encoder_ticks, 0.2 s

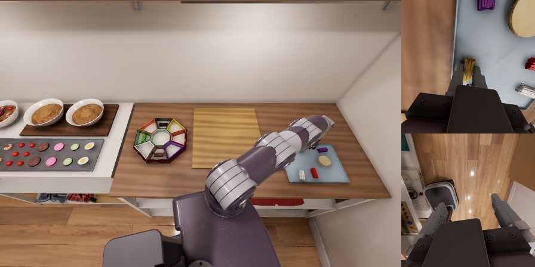R joints 39 28 9 99 0 44 -39, 381 -445 252, 0 0 -100, 0 -100 0, 94. L joints 22 87 4 33 0 54 -36, 586 401 22, 3 1 -100, -23 -97 -1, 21. Torso joints 759. Base. Head 78 56. Camera -42 69 843, 11 55 -83, 98 -21 0
2490,2366,2151,3180,2048,2544,1606,94,2300,3041,2096,2423,2052,2660,1639,21,759,0,0,2048,2936,2685

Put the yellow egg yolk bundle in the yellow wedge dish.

2490,2366,2151,3180,2048,2544,1606,94,2299,3006,2113,2451,2052,2650,1640,21,759,0,0,2048,2934,2685
